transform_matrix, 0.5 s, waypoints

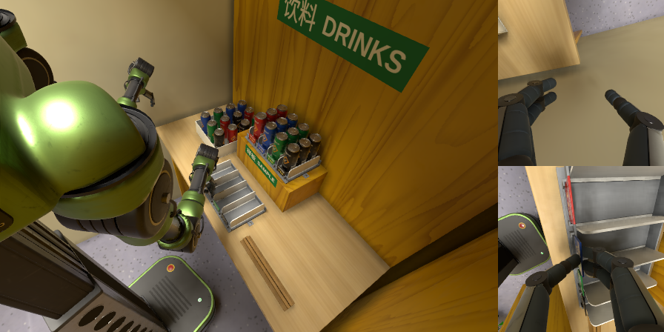R 437 37 71, 24 -8 -97, 93 -28 25, 0, tips 0 -8 144, 12 7 146, -12 7 146. L 515 601 212, 19 18 -97, -82 58 -5, 72, tips 0 45 146, 12 -44 146, -12 -44 147. Base. Camera 45 -471 1010, 52 38 -77, 65 -76 6
right matrix: 0.288 0.927 0.242 0.437 0.958 -0.278 -0.075 0.037 -0.002 0.253 -0.967 0.071; gripper: 0.000; thumb: 0.000 -0.008 0.144; index: 0.012 0.007 0.146; middle: -0.012 0.007 0.146
left matrix: -0.546 -0.817 0.188 0.515 -0.798 0.575 0.180 0.601 -0.254 -0.052 -0.966 0.212; gripper: 0.072; thumb: 0.000 0.045 0.146; index: 0.012 -0.044 0.146; middle: -0.012 -0.044 0.147
base: 0.000 0.000 0.000

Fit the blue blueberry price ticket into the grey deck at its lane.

right matrix: 0.272 0.935 0.226 0.437 0.962 -0.264 -0.062 0.036 0.002 0.234 -0.972 0.053; thumb: 0.000 0.006 0.137; index: 0.012 -0.004 0.141; middle: -0.012 -0.005 0.141
left matrix: -0.546 -0.816 0.187 0.515 -0.798 0.575 0.180 0.601 -0.255 -0.051 -0.966 0.212; gripper: 0.073; middle: -0.012 -0.044 0.146
